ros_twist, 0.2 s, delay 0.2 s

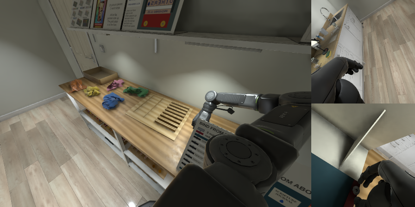R 152 -526 81, 0 0 -100, -9 100 0, 28, tips 15 25 124, 24 68 125, 6 68 125, -10 40 66, -22 39 59. L 275 381 343, 0 0 -100, -87 -50 0, 96, tips 15 12 123, 21 -106 124, 4 -106 125, -13 -107 122, -28 -104 102. Base. Head -43 39. Camera 52 -60 618, 57 -53 -62, -68 -73 0

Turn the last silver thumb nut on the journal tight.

right_twist: {linear: {x: -0.002, y: 0.001, z: 0.002}, angular: {x: 0.00, y: 0.00, z: 0.29}}
right_gripper: {position: 0.029}
right_thumb: {thumb_x: 0.000, thumb_y: 0.000, thumb_z: 0.000}
right_index: {index_x: 0.000, index_y: 0.000, index_z: 0.000}
right_middle: {middle_x: 0.000, middle_y: 0.000, middle_z: 0.000}
right_ring: {ring_x: 0.000, ring_y: 0.000, ring_z: 0.000}
right_little: {little_x: 0.000, little_y: 0.000, little_z: 0.000}
left_twist: {linear: {x: 0.000, y: 0.000, z: 0.000}, angular: {x: 0.00, y: 0.00, z: 0.00}}
left_gripper: {position: 0.096}
left_thumb: {thumb_x: 0.000, thumb_y: 0.000, thumb_z: 0.000}
left_index: {index_x: 0.000, index_y: 0.000, index_z: 0.000}
left_middle: {middle_x: 0.000, middle_y: 0.000, middle_z: 0.000}
left_ring: {ring_x: 0.000, ring_y: 0.000, ring_z: 0.000}
left_little: {little_x: 0.000, little_y: 0.000, little_z: 0.000}
cmd_vel: {linear: {x: 0.000, y: 0.000}, angular: {z: 0.00}}
head: {pan: 0.00, tilt: 0.00}
